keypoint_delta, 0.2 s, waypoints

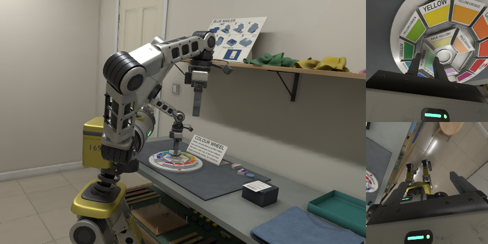R 56 148 927, 0 100 0, -5 0 -100, 110. L 4 529 1695, -1 100 0, 15 0 -99, 32. Base. Camera 598, 2 20 98, 100 -9 0

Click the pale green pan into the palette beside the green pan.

R500500500 L499502500496499532506500469 B500500500
